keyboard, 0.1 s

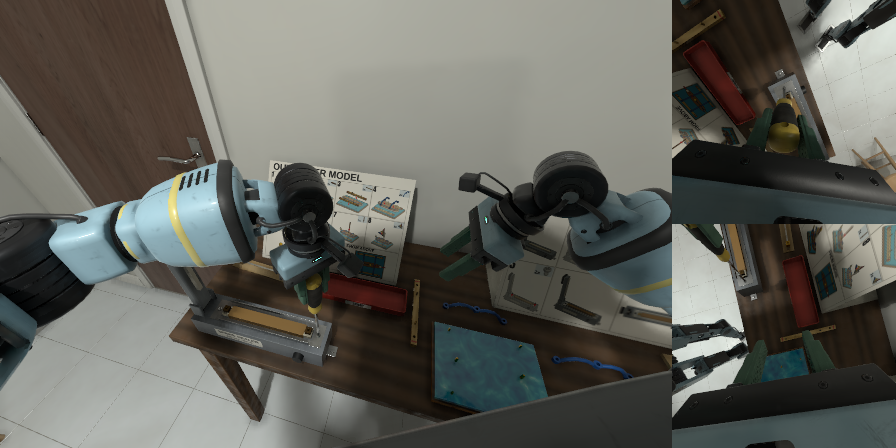R 205 372 326, -44 89 14, 30 0 95, 50. L -42 415 293, 1 100 -1, -81 1 -59, 33. Base. Head -10 41. Camera 642, 0 66 76, 100 0 0

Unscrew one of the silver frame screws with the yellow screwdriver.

L> q11 x33
